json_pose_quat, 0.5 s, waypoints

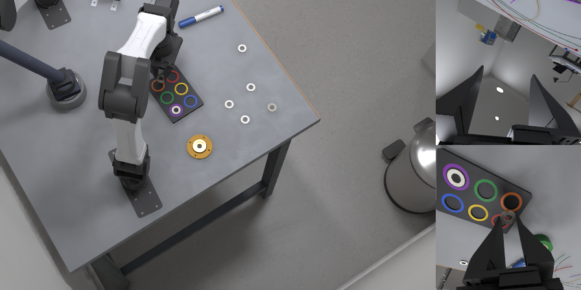R 238 -87 45, 5 2 -100, -72 70 -2, 23. L 280 324 109, 93 -29 -22, 22 93 -30, 75. Camera 33 -789 1574, 16 29 -95, 89 -45 1
{"right": {"position": [0.238, -0.087, 0.045], "rotation": [0.025, -0.388, 0.921, -0.002], "gripper": 0.023}, "left": {"position": [0.280, 0.324, 0.109], "rotation": [0.594, -0.003, 0.782, -0.188], "gripper": 0.075}}

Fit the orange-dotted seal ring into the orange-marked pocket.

{"right": {"position": [0.224, -0.091, 0.032], "gripper": 0.022}}
